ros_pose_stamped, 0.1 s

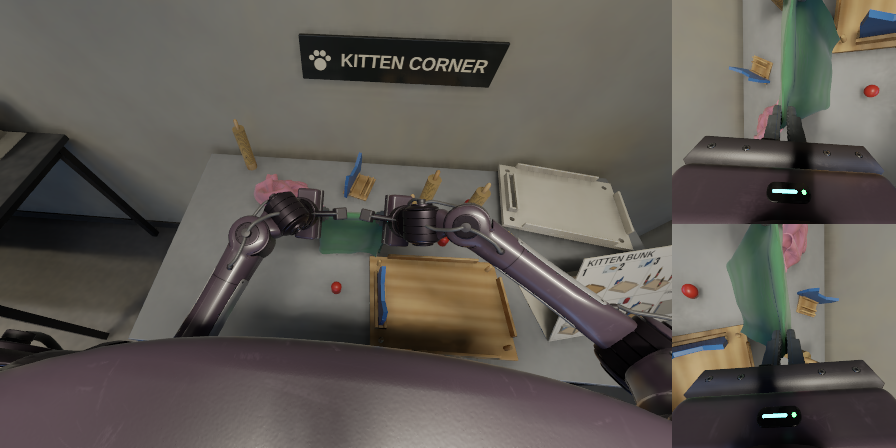R 514 -73 285, 55 26 -79, 82 0 57, 9. L 513 75 286, 56 -24 -79, -82 0 -57, 8. Base. Camera 124 5 878, 52 5 -85, 10 -100 0
right_pose: {position: {x: 0.5143, y: -0.0728, z: 0.2854}, orientation: {x: 0.640, y: 0.697, z: 0.298, w: 0.124}}
right_gripper: {position: 0.0087}
left_pose: {position: {x: 0.5133, y: 0.0753, z: 0.2858}, orientation: {x: -0.643, y: 0.696, z: -0.293, w: 0.130}}
left_gripper: {position: 0.0083}
base: {forward: 0.0000, left: 0.0000, turn_left: 0.000}

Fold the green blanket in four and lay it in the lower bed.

right_pose: {position: {x: 0.5143, y: -0.0729, z: 0.2854}, orientation: {x: 0.639, y: 0.698, z: 0.297, w: 0.125}}
right_gripper: {position: 0.0066}
left_pose: {position: {x: 0.5133, y: 0.0757, z: 0.2861}, orientation: {x: -0.644, y: 0.694, z: -0.294, w: 0.130}}
left_gripper: {position: 0.0058}
base: {forward: 0.0000, left: -0.0569, turn_left: 0.000}
